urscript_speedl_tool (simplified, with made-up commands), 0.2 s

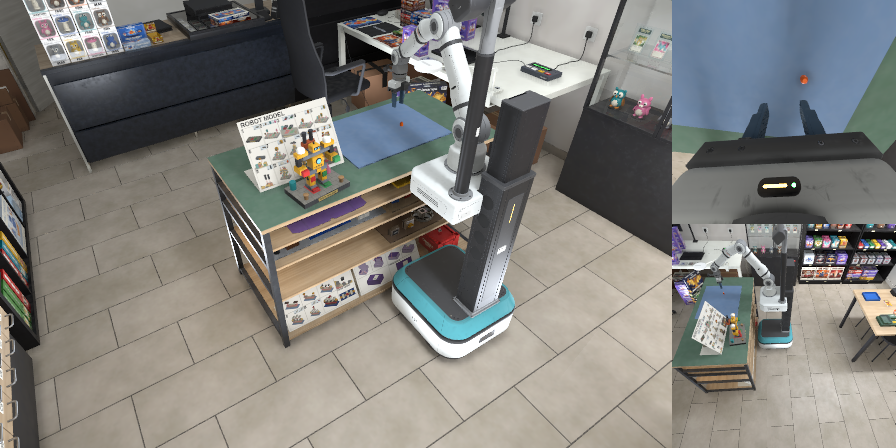R 262 968 2010, -1 100 -1, 71 1 71, 44. Base. Camera 1120, -3 65 76, 100 4 0

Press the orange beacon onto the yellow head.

speedl(in_tool([0.013, 0.139, 0.155, -0.02, -0.03, 0.16]), a=5)
rq_move(152)
set_base([0.000, 0.000, 0.00])
